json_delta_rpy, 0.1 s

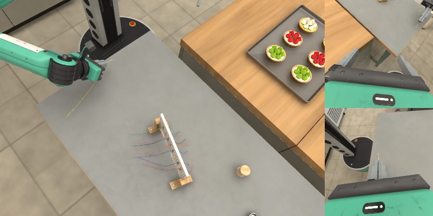R 416 -371 56, -13 71 -70, 99 17 -1, 1. L 451 26 135, 39 -65 -65, -84 -55 4, 110. Camera 883 -610 828, -22 32 -92, 72 70 7

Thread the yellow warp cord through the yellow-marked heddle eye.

{"right": {"position": {"x": 0.2, "y": -0.4, "z": 4.6}, "grip": 0.05}}
